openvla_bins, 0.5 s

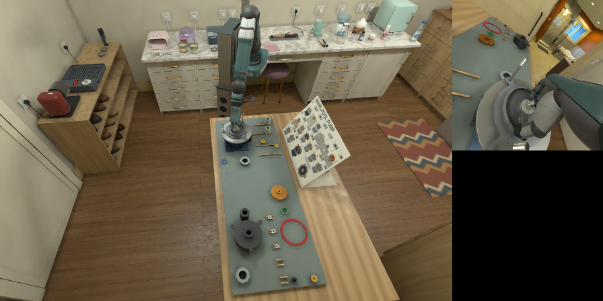R 60 -119 1268, 9 64 76, -34 74 -59, 23, tips 16 20 107, 16 73 108, 6 45 78. Base. Camera 1921, 0 -63 -78

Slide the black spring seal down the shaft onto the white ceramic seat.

128 84 77 128 128 128 62 128 128 128 128 128 128 128 127 126 128 128 128
